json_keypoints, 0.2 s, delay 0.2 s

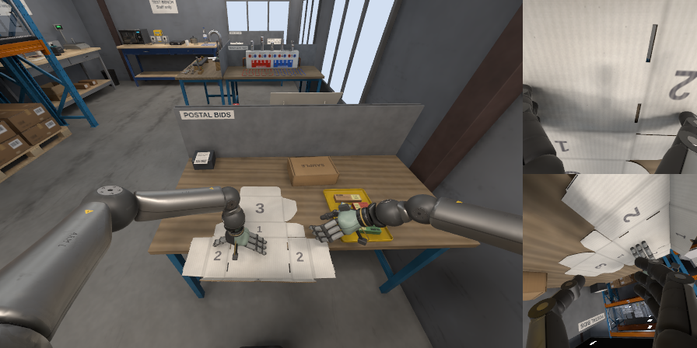R 524 -234 143, 30 65 -70, -81 56 18, 73, tips 0 -47 145, 23 44 147, 0 44 147, -23 44 147. L 517 77 -1, 5 -1 -100, 9 100 -1, 126, tips 0 102 125, 23 -103 128, 0 -102 129, -23 -103 128. Base. Camera 138 -4 746, 75 -2 -66, -3 -100 0
{"right": {"points": [488.4, -312.6, 226.5, 561.9, -260.0, 134.9, 486.3, -208.2, 151.3], "thumb": [0.0, -46.6, 145.0], "index": [23.0, 44.1, 146.6], "middle": [0.0, 44.2, 146.7], "ring": [-23.0, 43.8, 146.6]}, "left": {"points": [510.7, 78.2, 118.4, 523.7, 149.7, -1.8, 510.9, 4.2, -1.1], "thumb": [0.0, 102.2, 125.2], "index": [23.0, -102.9, 128.1], "middle": [0.0, -101.9, 128.8], "ring": [-23.0, -103.3, 127.9]}, "base": [0.0, 0.0, 0.000]}

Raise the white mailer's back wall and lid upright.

{"right": {"points": [551.1, -328.5, 206.9, 604.7, -262.0, 113.3, 552.2, -214.1, 152.5], "thumb": [0.0, -40.8, 145.0], "index": [23.0, 36.6, 146.6], "middle": [0.0, 36.8, 146.7], "ring": [-23.0, 36.3, 146.7]}, "left": {"points": [466.8, 77.5, 103.6, 520.5, 152.3, -2.5, 507.9, 7.0, -10.8], "thumb": [0.0, 100.2, 127.0], "index": [23.0, -100.4, 130.2], "middle": [0.0, -103.1, 127.3], "ring": [-23.0, -103.1, 127.7]}}
